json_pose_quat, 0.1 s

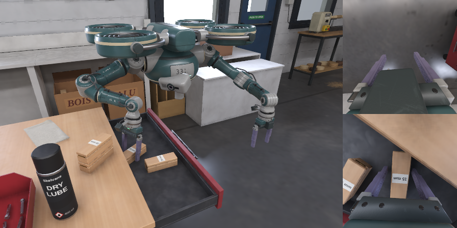R 256 -316 813, 10 -18 -98, -88 -48 0, 68. L 397 295 778, 0 0 -100, 0 -100 0, 80. Camera 1027 -482 1412, -80 38 -46, 43 90 -1
{"right": {"position": [0.256, -0.316, 0.813], "rotation": [0.054, 0.855, -0.507, 0.089], "gripper": 0.068}, "left": {"position": [0.397, 0.295, 0.778], "rotation": [0.000, -1.000, 0.000, 0.000], "gripper": 0.080}}

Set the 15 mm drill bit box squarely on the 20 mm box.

{"right": {"position": [0.256, -0.317, 0.806], "rotation": [0.054, 0.855, -0.509, 0.089], "gripper": 0.032}}
